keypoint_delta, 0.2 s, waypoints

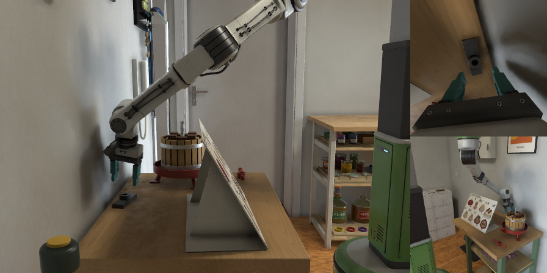R -260 331 1166, -12 96 24, -97 -17 17, 61. Base. Camera 410, 0 17 99, 100 1 0

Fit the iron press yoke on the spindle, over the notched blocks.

R498505496500501497501500502 B500500500
